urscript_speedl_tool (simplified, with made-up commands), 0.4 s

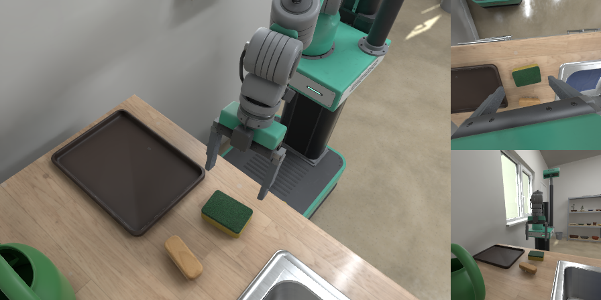R 59 630 415, -14 96 -23, 84 0 -54, 110. Camera 748, 5 79 61, 100 -6 0

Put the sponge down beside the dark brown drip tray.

speedl(in_tool([0.045, -0.011, -0.114, 0.00, 0.00, 0.00]), a=5)
rq_move(1)
